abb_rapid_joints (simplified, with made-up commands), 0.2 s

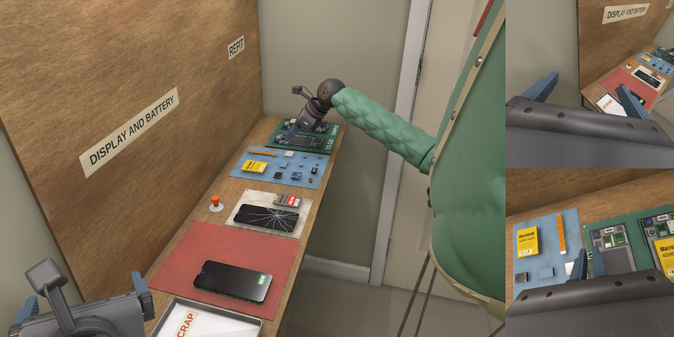R joints -9 18 32 103 41 -69 148, 592 -641 43, 64 6 -77, 8 -100 0, 11. L joints -17 9 13 140 56 -68 136, 534 234 283, 71 -59 -38, -67 -73 -13, 110. Torso joints 930. Base. Camera 192 428 665, 38 -75 -55, -91 -42 -6
T_ROB_R: MoveAbsJ [-9.5,17.5,32.0,103.1,41.0,-68.8,147.9], v10, fine, tool0;
T_ROB_R: g_MoveTo 11.2;
T_ROB_L: MoveAbsJ [-17.0,9.4,13.0,140.0,55.7,-68.4,136.4], v10, fine, tool0;
T_ROB_L: g_MoveTo 110.0;
Set_torso [929.6];
Set_base [0.0,0.0,0.0];

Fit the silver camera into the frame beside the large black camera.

T_ROB_R: MoveAbsJ [-7.0,18.5,31.5,100.0,40.8,-68.3,147.2], v150, fine, tool0;
T_ROB_R: g_MoveTo 9.2;
T_ROB_L: MoveAbsJ [-17.0,9.4,13.1,140.0,55.8,-68.4,136.4], v10, fine, tool0;
